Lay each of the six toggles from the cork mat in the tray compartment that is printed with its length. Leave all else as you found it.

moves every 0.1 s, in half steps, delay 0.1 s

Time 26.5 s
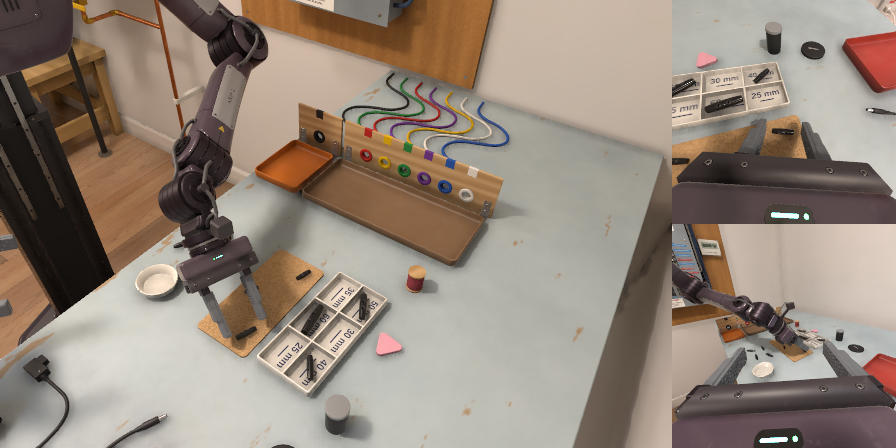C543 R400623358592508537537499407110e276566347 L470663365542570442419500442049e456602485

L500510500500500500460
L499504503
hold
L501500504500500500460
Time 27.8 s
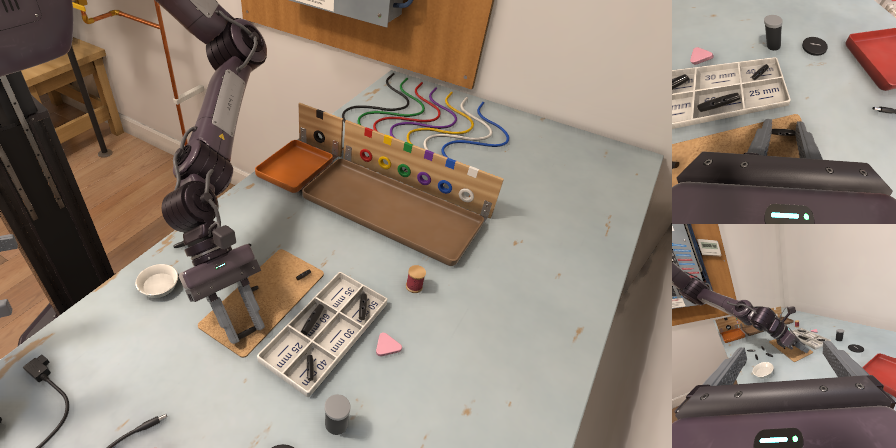C543 R399623358592508537537499407110e276566347 L470666365542570442419500442034e455603484

L530462521500492500500
L557468537500486500500
L578478550497480499500e505490533
L587488556497476499500
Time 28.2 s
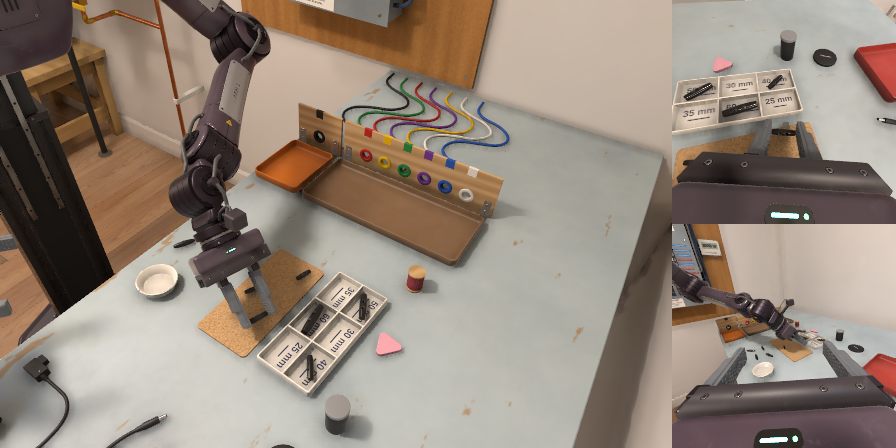C543 R399623358592508537537499407110e276566347 L477660369545570444422500437034e457601488

L589496556499474498500
L588500555499474498500
L574506547500480500500
L558508538500486500500
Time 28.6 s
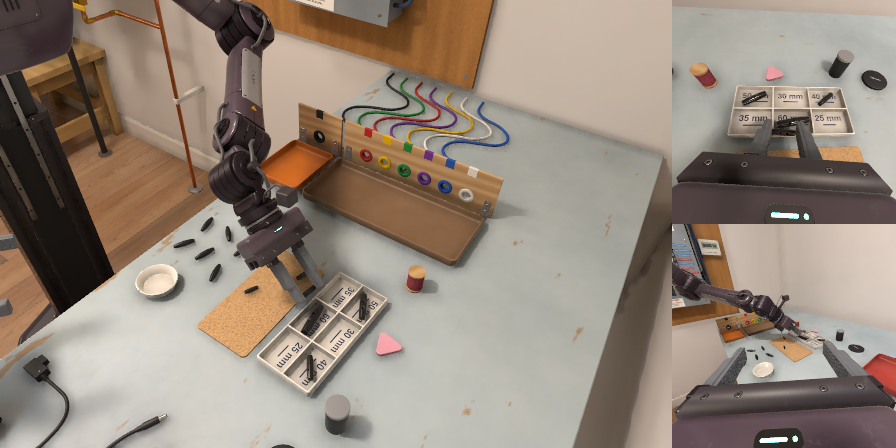C543 R400623358592508537537499407110e276566347 L497658381555569453436500423034e458598494

L539510527
L523508516
L510504508502498499500
L502500503
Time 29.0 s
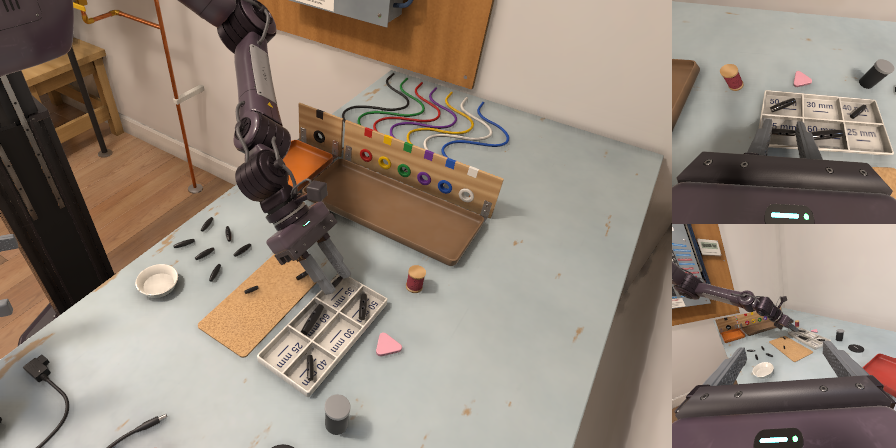C543 R400623358592508537537499407110e276566347 L506661387558569457440500420034e459597496

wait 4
L498498501
hold
hold
L502506499497502499500
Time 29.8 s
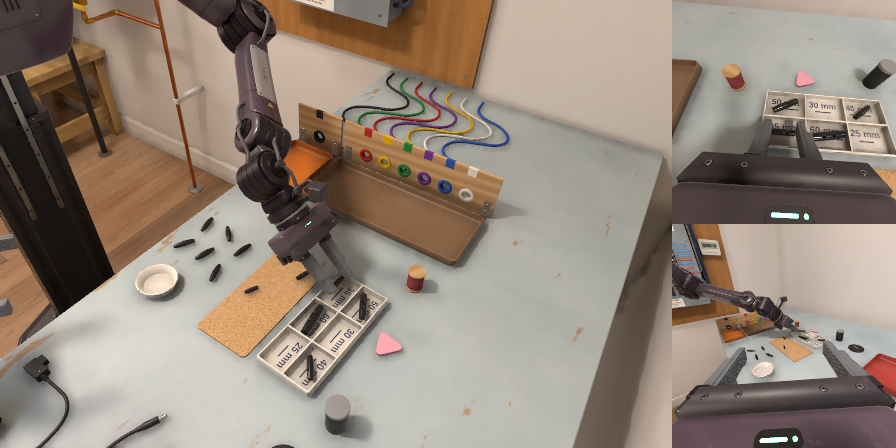C543 R400623358592508537537499407110e276566347 L506661387559569458441500419034e459597496

L504514495
L504516495
L502516499
L499514503
